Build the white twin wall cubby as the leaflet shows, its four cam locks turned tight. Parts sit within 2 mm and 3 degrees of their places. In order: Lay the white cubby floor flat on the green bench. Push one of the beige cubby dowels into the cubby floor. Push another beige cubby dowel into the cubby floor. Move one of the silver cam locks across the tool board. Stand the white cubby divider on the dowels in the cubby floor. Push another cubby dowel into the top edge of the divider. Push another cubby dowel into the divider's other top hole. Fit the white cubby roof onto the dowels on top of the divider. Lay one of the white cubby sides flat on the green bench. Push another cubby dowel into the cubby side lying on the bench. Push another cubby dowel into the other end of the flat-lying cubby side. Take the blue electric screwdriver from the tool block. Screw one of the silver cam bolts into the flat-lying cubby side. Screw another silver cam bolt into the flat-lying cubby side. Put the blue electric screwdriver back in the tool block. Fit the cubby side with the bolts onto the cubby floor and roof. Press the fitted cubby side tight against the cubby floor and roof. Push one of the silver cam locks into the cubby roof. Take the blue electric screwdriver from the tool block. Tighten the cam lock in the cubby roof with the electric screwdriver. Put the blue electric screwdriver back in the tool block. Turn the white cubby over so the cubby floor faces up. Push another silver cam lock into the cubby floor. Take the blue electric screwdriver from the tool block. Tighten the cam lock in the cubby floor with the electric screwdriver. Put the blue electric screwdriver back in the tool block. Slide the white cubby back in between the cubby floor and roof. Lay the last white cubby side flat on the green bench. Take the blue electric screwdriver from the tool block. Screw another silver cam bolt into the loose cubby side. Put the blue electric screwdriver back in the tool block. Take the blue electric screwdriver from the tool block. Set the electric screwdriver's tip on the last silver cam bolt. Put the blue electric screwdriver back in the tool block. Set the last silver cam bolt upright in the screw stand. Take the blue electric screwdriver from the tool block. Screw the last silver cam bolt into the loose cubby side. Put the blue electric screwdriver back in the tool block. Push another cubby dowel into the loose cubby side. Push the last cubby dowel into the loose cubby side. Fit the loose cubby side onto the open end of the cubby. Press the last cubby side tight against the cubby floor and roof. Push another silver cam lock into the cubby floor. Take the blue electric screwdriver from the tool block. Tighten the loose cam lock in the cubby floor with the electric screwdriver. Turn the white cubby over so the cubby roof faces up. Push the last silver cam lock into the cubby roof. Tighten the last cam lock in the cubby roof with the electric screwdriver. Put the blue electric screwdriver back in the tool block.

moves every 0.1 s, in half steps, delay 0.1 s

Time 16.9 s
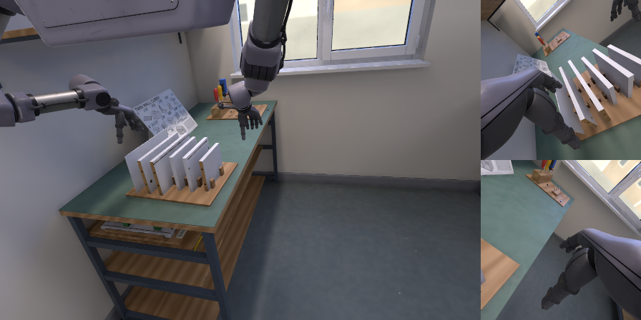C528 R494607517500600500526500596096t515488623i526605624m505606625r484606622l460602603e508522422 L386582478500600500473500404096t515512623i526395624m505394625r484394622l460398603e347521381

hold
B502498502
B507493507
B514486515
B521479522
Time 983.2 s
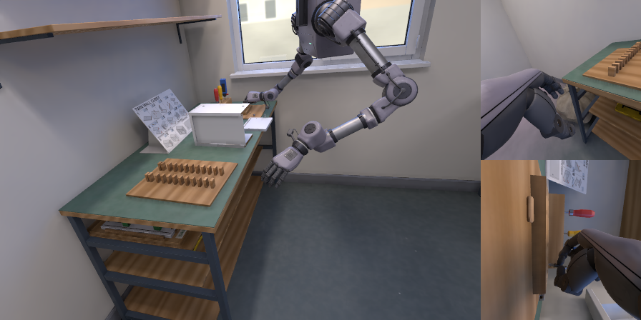C528 R497639738457547577411466471000t516537608i521552609m505545564r488542558l472539552e593566692 L514634463457590511567524570065t515494624i524413625m505413625r486414622l464413609e627569476

R500504500
R500504500
R501504498
hold
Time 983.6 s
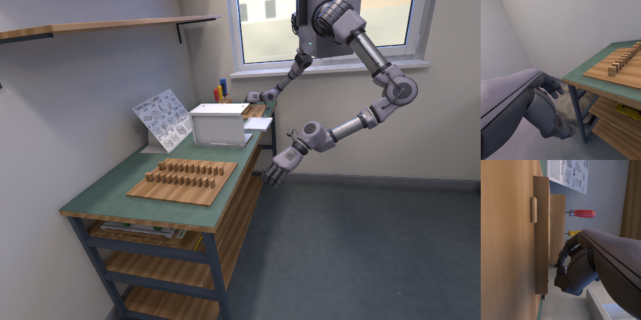C528 R497640738457547577411466471000t515537608i521552609m505545564r488542558l472539552e592566692 L514634463457590511567524570065t515494624i524413625m505413625r486414622l464413609e627569476

R501504498
hold
R501504498
hold
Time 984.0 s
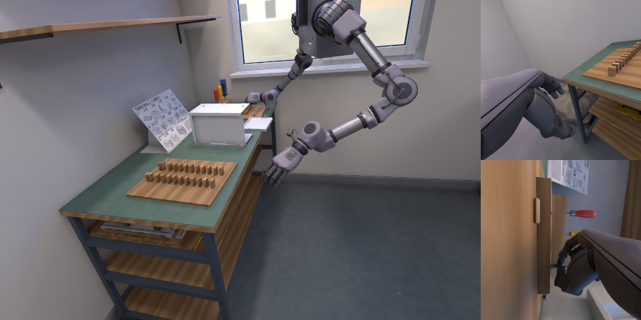C528 R497640738457547577411466471000t515538608i521552609m505545564r488542558l472539552e592567691 L514634463457590511567524570065t515494624i524413625m505413625r486414622l464413609e627569476

hold
hold
hold
hold
R501500498
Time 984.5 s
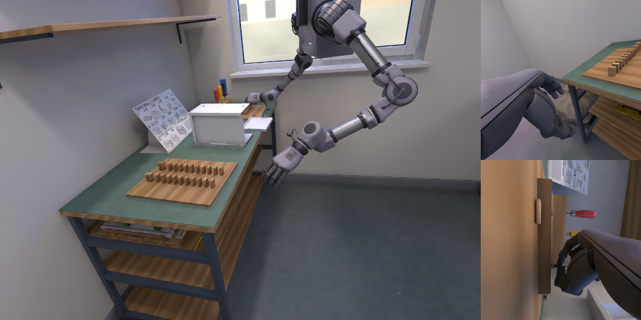C528 R497641738457547577411466471000t515538608i521552609m505545564r488542558l472539552e592567691 L514634463457590511567524570065t515494624i524413625m505413625r486414622l464413609e627569476

hold
R502500496
R502500496
R502502496
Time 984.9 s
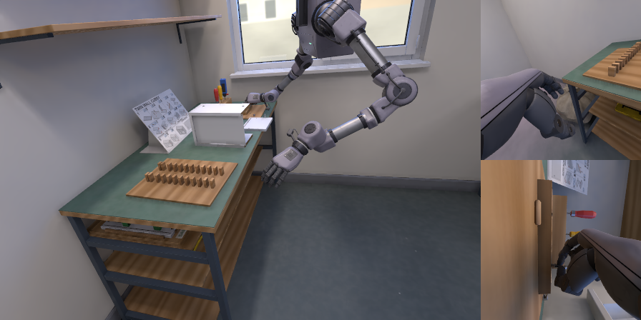C528 R497641737457547577411466471000t515537608i521552609m505545564r488542558l472539552e592567691 L514634463457590511567524570065t515494624i524413625m505413625r486414622l464413609e627569476

hold
R502502496
hold
R502502496
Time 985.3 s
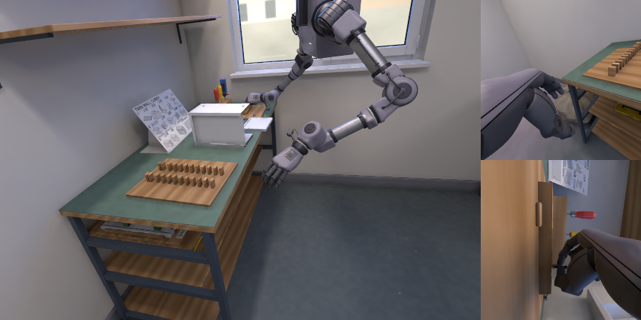C528 R498641736457547577411466471000t515537608i521552609m505545564r488542558l472539552e593567691 L514634463457590511567524570065t515494624i524413625m505413625r486414622l464413609e627569476

hold
R502502496
R502502496
R502502496
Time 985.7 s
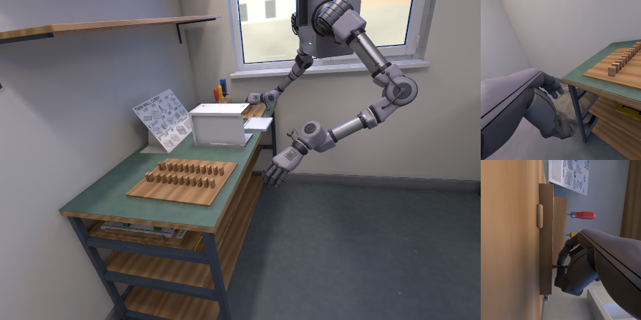C528 R498641736457547577411466471000t515537608i521552609m505545564r488542558l472539552e593567690 L514634463457590511567524570065t515494624i524413625m505413625r486414622l464413609e627569476

R502502496
hold
hold
hold
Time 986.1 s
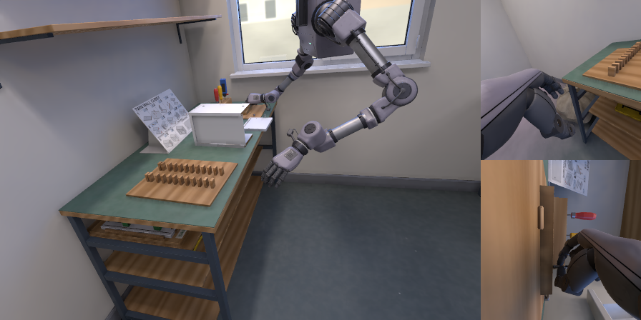C528 R498641736457547577411466471000t515537609i521552609m505545564r488542558l472539552e593568690 L514634463457590511567524570065t515494624i524413625m505413625r486414622l464413609e627569476

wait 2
R501500498
R503500497
hold
R502502496
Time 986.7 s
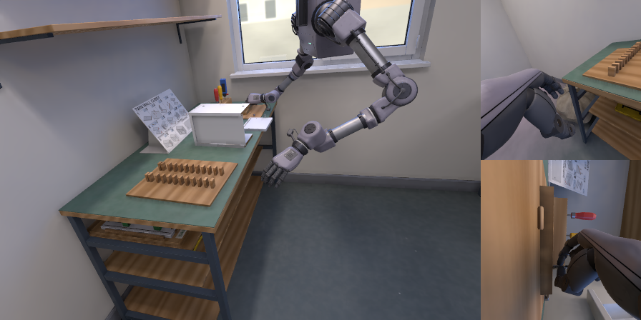C528 R498641735457547577411466471000t515537609i521552609m505545564r488542558l472539552e593567690 L514634463457590511567524570065t515494624i524413625m505413625r486414622l464413609e627569476

hold
R501502498t503504498
hold
R501502498
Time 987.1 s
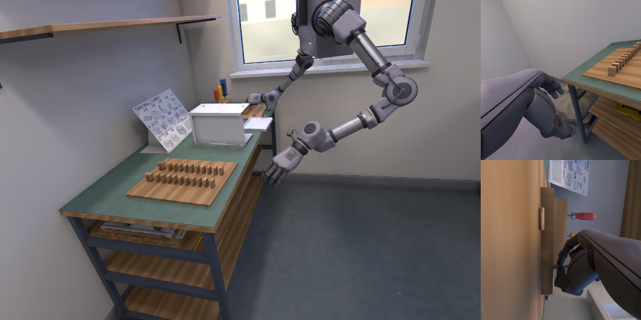C528 R499642735457547577411466471000t515537609i521552609m505545564r488542558l472539552e593568690 L514634463457590511567524570065t515494624i524413625m505413625r486414622l464413609e627569476

hold
hold
hold
Rt501502499i500498499
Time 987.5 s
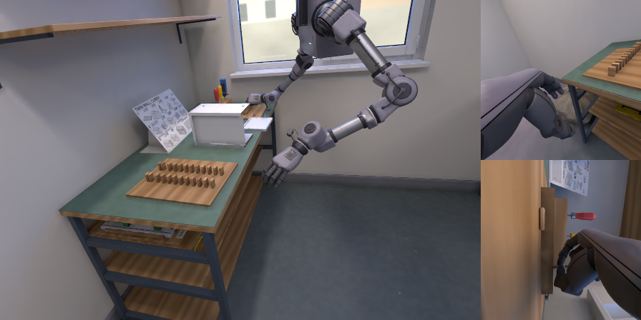C528 R499642735457547577411466471000t515537609i521552609m505545564r488542558l472539552e593568690 L514634463457590511567524570065t515494624i524413625m505413625r486414622l464413609e627569476

Rt500501500i500499500
Rt500499500i500501500
hold
Rt500498500i500502500
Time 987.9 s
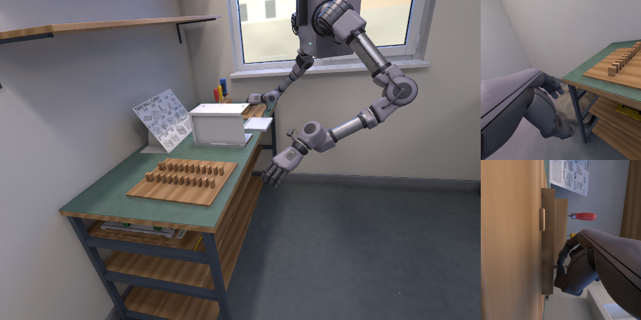C528 R499642735457547577411466471000t515536609i521553609m505545564r488542558l472539552e593568690 L514634463457590511567524570065t515494624i524413625m505413625r486414622l464413609e627569476

Rt500498500i500502500
Rt500495500i500507500m500499503r500499503l500499502
Rt500492500i501510500m500500506r500499505l500499504
Ri501510500m500499507r500499506l500499505
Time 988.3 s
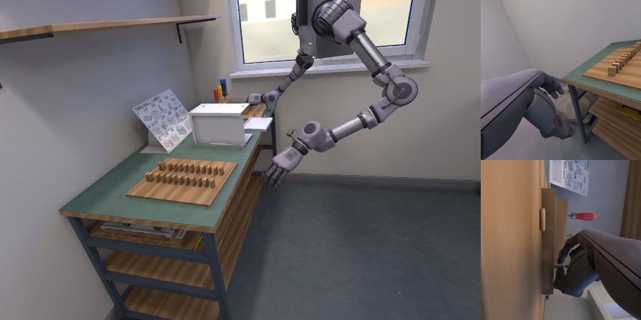C528 R499642735457547577411466471005t515531609i522559609m505544567r488541560l473539554e593568690 L514634463457590511567524570065t515494624i524413625m505413625r486414622l464413609e627569476

Rt500496499m500500506r500499505l500499504
Rm500499504l500499503
hold
Rm500500502r500500501
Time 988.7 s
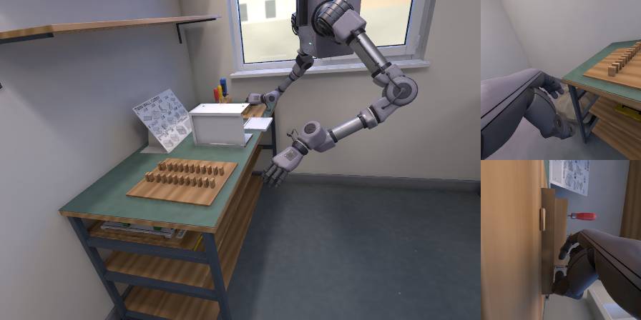C528 R499642735457547577411466471012t515527608i523565609m505543573r489540565l473537559e593568690 L514634463457590511567524570065t515494624i524413625m505413625r486414622l464413609e627569476

Rl500500501
R502498496
R506494492
R507492488
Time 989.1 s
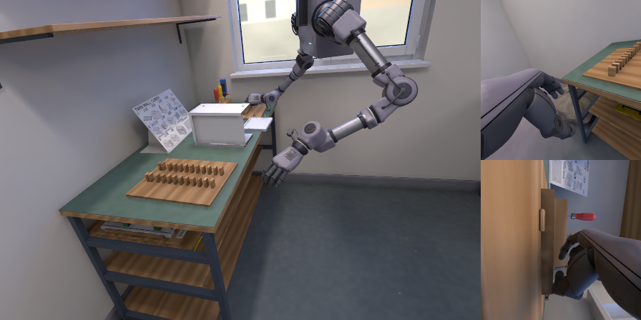C528 R499641734457547577411466471012t515527608i523565609m505544574r489540566l473537560e594567690 L514634463457590511567524570065t515494624i524413625m505413625r486414622l464413609e627569476

R508490486
R507486488
R506478490
R505470493
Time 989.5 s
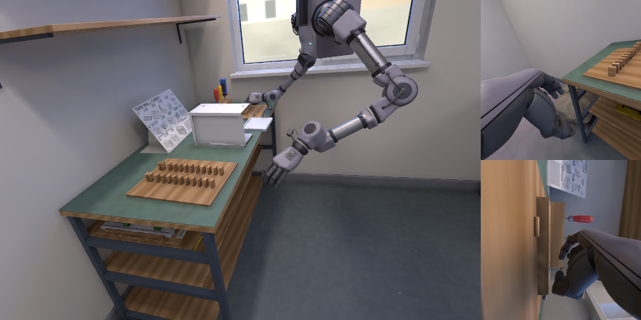C528 R501638732457547577411466471012t515527608i523565609m505544574r489540566l473537560e598565691 L514634463457590511567524570065t515494624i524413625m505413625r486414622l464413609e627569476

R502468494
R502472496
R501482498
R500490500
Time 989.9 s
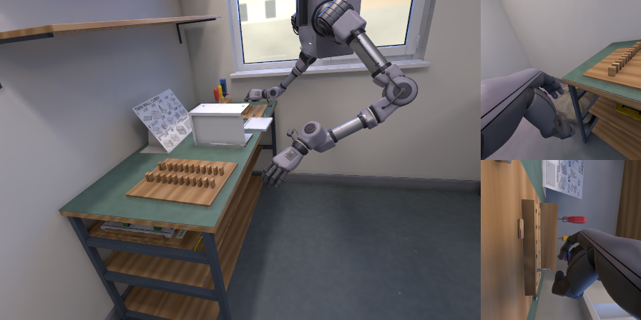C528 R501632731457548577411466471012t515527608i523565609m505544574r489540566l473537560e601561694 L514634463457590511567524570065t515494624i524413625m505413625r486414622l464413609e627569476

hold
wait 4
Rt500500501i500501502
Rt500494508i501509510m500501511r500499505l500500501
Rt500480515i502524516m500509531r500502527l501498514
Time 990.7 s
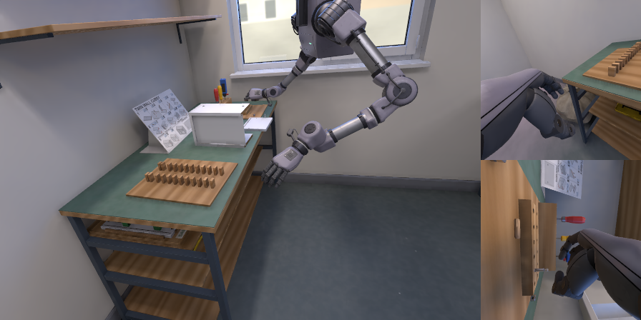C528 R501632731457547577411466471014t515526610i523568613m505543577r489540567l473537560e601561694 L514634463457590511567524570065t515494624i524413625m505413625r486414622l464413609e627569476

Rt500469515i503534513m500538548r498529551l499510538
Rt500468507i503529504m500559538r496557550l492542547
Rt500478500i501514499m500553519r495558529l487563530
Ri501505498r497535507l490551508
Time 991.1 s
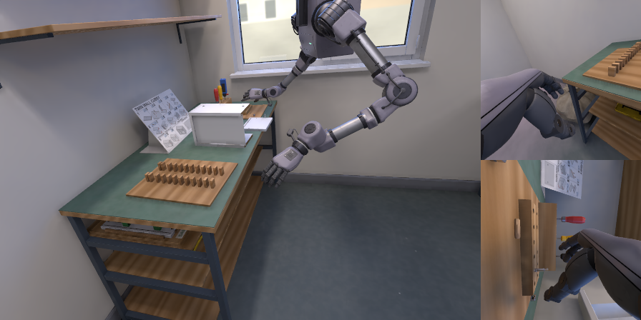C528 R501632731457547577411466471092t515492624i525601626m505596626r486587624l467573610e601561694 L514634463457590511567524570065t515494624i524413625m505413625r486414622l464413609e627569476

Rm500511499r498517498l495525495
Rr499510498l498509496
Rl499506497
Rl499503499
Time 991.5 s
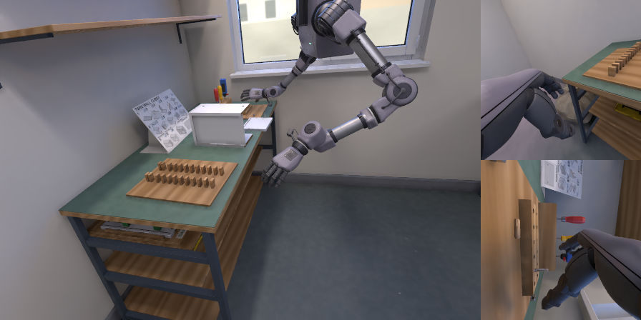C528 R501632731457547577411466471096t515488623i525601626m505606625r484606622l460601604e601561694 L514634463457590511567524570065t515494624i524413625m505413625r486414622l464413609e627569476

Rl500502499
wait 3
L526506494492502488500
L551514486484504476500
L564516486479506472500
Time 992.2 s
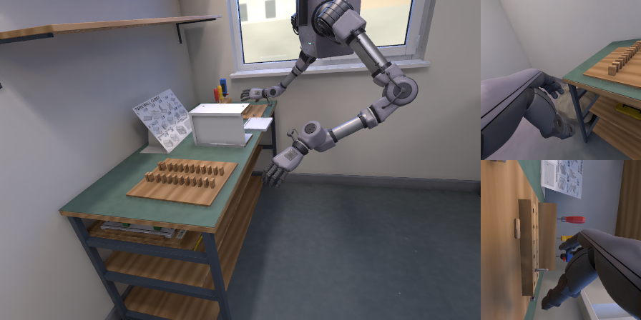C528 R501632731457547577411466471096t515488623i525601626m505606625r484606621l460602603e601561694 L518635462462592508569523568065t515494624i524413625m505413625r486414622l464413609e630567475

L563516485479504472500
L563518485479504472500
L560518486481504473500
L560518486481504473500
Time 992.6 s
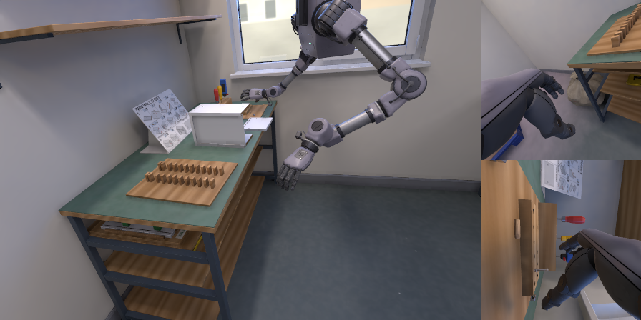C528 R501632731457547577411466471096t515488623i525601626m505606625r484606621l460602603e601561694 L532639458482598494576517563065t515494624i524413625m505413625r486414622l464413609e634563474

L563518485479506472500
L563518485479506472500
L560518486479504472500
L560518486479504472500
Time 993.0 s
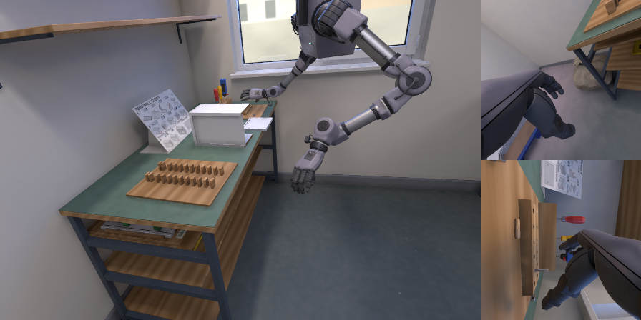C528 R501632731457547577411466471096t515488623i525601626m505606625r484606621l460602603e601561694 L546642454502598480581510558065t515494624i524413625m505413625r486414622l464413609e638561477

L562520487479504472500
L563520485479504472500
L563520485480504470500
L563520485480504470500
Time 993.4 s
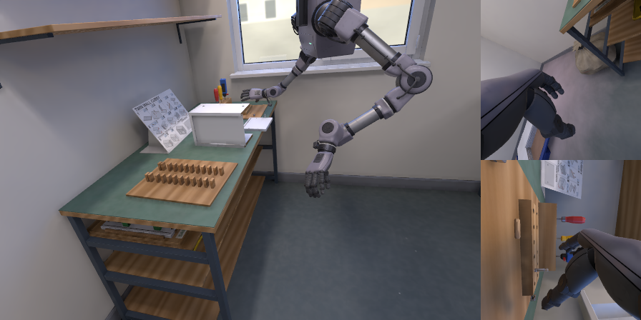C528 R501632731457547577411466471096t515488623i525601626m505606625r484606621l460602603e601561694 L560646451521591465584501554065t515494624i524413625m505413625r486414622l464413609e641562483

L558520485481504473500
L536512491489504485500
hold
hold
